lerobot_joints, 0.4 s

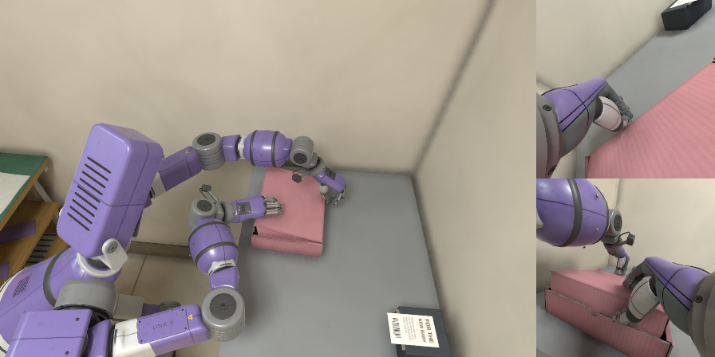R joints 126 -8 -91 102 18 -91 118, 511 249 98, 45 44 -78, 88 -8 46, 57, tips 15 10 125, 21 81 125, 4 84 125, -12 87 121. L joints 127 44 -80 60 87 -58 -4, 730 294 57, 5 -2 -100, -95 31 -5, 0, tips 14 -43 123, 21 -53 126, 4 -51 125, -13 -51 121. Torso joints 240. Base. Camera 480 -444 1002, 4 67 -74, 100 -5 1
{"right_j1.pos": 125.6, "right_j2.pos": -7.5, "right_j3.pos": -91.1, "right_j4.pos": 102.3, "right_j5.pos": 17.9, "right_j6.pos": -90.7, "right_j7.pos": 117.8, "right_grip.pos": 59, "right_thumb_x.pos": 15.2, "right_thumb_y.pos": 10.4, "right_thumb_z.pos": 124.8, "right_index_x.pos": 21.2, "right_index_y.pos": 80.6, "right_index_z.pos": 125.3, "right_middle_x.pos": 4.2, "right_middle_y.pos": 83.8, "right_middle_z.pos": 125.2, "right_ring_x.pos": -12.2, "right_ring_y.pos": 86.5, "right_ring_z.pos": 121.3, "left_j1.pos": 126.9, "left_j2.pos": 44.4, "left_j3.pos": -80.3, "left_j4.pos": 59.8, "left_j5.pos": 87.3, "left_j6.pos": -57.7, "left_j7.pos": -3.7, "left_grip.pos": 0, "left_thumb_x.pos": 14.2, "left_thumb_y.pos": -43.3, "left_thumb_z.pos": 123.4, "left_index_x.pos": 21.2, "left_index_y.pos": -52.9, "left_index_z.pos": 125.7, "left_middle_x.pos": 4.0, "left_middle_y.pos": -50.8, "left_middle_z.pos": 125.2, "left_ring_x.pos": -12.5, "left_ring_y.pos": -50.8, "left_ring_z.pos": 121.4, "t1.pos": 240.1, "forward.pos": 0.0, "left.pos": 0.0, "turn_left.pos": 0.0}

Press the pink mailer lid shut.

{"right_j1.pos": 125.9, "right_j2.pos": -10.1, "right_j3.pos": -90.5, "right_j4.pos": 101.2, "right_j5.pos": 20.3, "right_j6.pos": -94.4, "right_j7.pos": 116.5, "right_grip.pos": 66, "right_thumb_x.pos": 15.2, "right_thumb_y.pos": 7.7, "right_thumb_z.pos": 124.6, "right_index_x.pos": 21.2, "right_index_y.pos": 85.2, "right_index_z.pos": 125.3, "right_middle_x.pos": 4.2, "right_middle_y.pos": 85.8, "right_middle_z.pos": 125.2, "right_ring_x.pos": -12.3, "right_ring_y.pos": 85.2, "right_ring_z.pos": 121.3, "left_j1.pos": 126.7, "left_j2.pos": 44.6, "left_j3.pos": -80.4, "left_j4.pos": 60.1, "left_j5.pos": 87.2, "left_j6.pos": -57.5, "left_j7.pos": -3.6, "left_grip.pos": 0, "left_thumb_x.pos": 15.0, "left_thumb_y.pos": -45.4, "left_thumb_z.pos": 122.8, "left_index_x.pos": 21.2, "left_index_y.pos": -49.4, "left_index_z.pos": 124.4, "left_middle_x.pos": 4.1, "left_middle_y.pos": -49.5, "left_middle_z.pos": 124.2, "left_ring_x.pos": -12.5, "left_ring_y.pos": -50.7, "left_ring_z.pos": 121.4, "t1.pos": 240.0, "forward.pos": 0.0, "left.pos": 0.0, "turn_left.pos": 0.0}
